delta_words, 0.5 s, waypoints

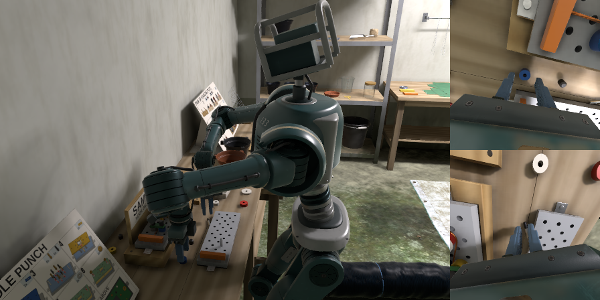R -82 739 1129, 1 100 1, 98 -1 21, 14. L -149 745 907, 0 100 0, 18 0 98, 43. Base. Camera 781, -1 40 92, 100 2 0

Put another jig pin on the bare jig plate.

R left 1 down 30 away 2 tipaway 0
